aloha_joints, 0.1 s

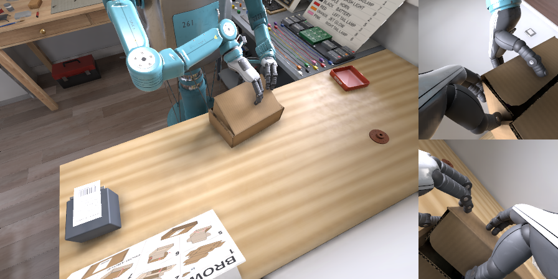R joints 83 14 -92 115 24 -95 93, 478 24 852, 17 2 -99, 98 10 17, 79, tips 15 -1 124, 21 93 125, 4 93 125. L joints 1 32 -24 120 -13 -1 41, 480 108 842, 68 -49 -54, -48 25 -84, 35, tips 16 -28 123, 22 -80 125, 4 -76 125. Torso joints 227. Base. Camera 867 -354 1369, -48 25 -84, 51 86 -4
[0.011, 0.555, -0.411, 2.092, -0.233, -0.024, 0.710, 0.37, 0.016, -0.028, 0.123, 0.022, -0.080, 0.125, 0.004, -0.076, 0.125, 1.445, 0.237, -1.611, 2.009, 0.418, -1.665, 1.622, 0.82, 0.015, -0.001, 0.124, 0.021, 0.093, 0.125, 0.004, 0.093, 0.125, 0.227, 0.000, 0.000, 0.000]

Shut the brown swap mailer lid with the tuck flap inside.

[0.015, 0.548, -0.414, 2.074, -0.236, -0.018, 0.708, 0.47, 0.015, -0.018, 0.125, 0.021, -0.077, 0.125, 0.004, -0.076, 0.125, 1.433, 0.246, -1.598, 1.994, 0.458, -1.638, 1.598, 0.67, 0.015, 0.005, 0.125, 0.021, 0.093, 0.125, 0.004, 0.093, 0.125, 0.226, 0.000, 0.000, 0.000]
